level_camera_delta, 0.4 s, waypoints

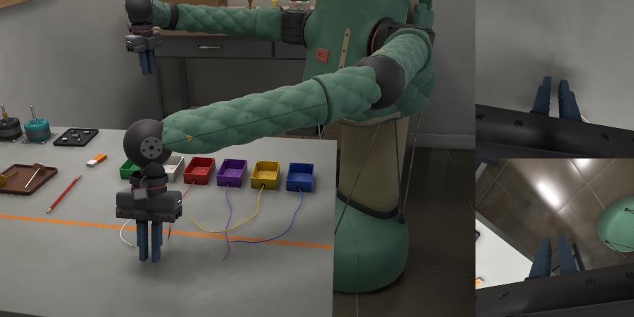R -313 424 1476, 0 100 -1, 66 0 75, 12. L -185 544 678, -6 96 -29, -98 0 20, 13. Camera 569, -2 46 89, 100 4 0

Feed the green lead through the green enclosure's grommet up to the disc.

R500500500500500500500 L504454534500500500500
